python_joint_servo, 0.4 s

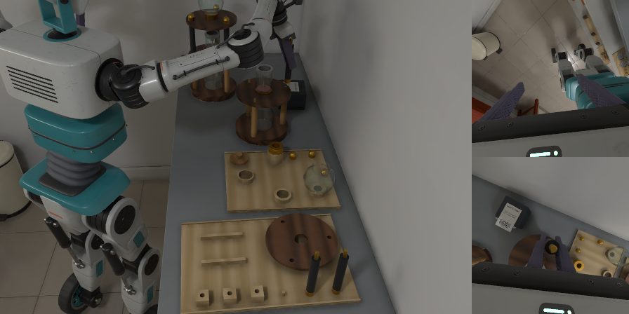R joints 115 52 -107 70 -94 88 -120, 591 -470 285, 24 -24 -94, -70 -72 0, 21. L joints 128 58 -97 116 -46 111 -115, 284 250 345, -26 0 -97, 0 -100 0, 128. Torso joints 399. Base. Camera -718 -954 984, 69 36 -63, 47 -88 0
right.servo_j([2.006, 0.912, -1.876, 1.227, -1.644, 1.529, -2.093])
right.gripper.move(0.021)
left.servo_j([2.237, 1.015, -1.691, 2.027, -0.806, 1.931, -2.010])
left.gripper.move(0.128)
torso.move(0.399)
base.move(0.000, 0.000, 0.000)

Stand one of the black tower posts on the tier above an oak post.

right.servo_j([2.008, 0.918, -1.875, 1.234, -1.645, 1.529, -2.094])
right.gripper.move(0.013)
left.servo_j([2.236, 1.012, -1.692, 2.025, -0.807, 1.931, -2.010])
base.move(0.000, 0.000, 0.015)
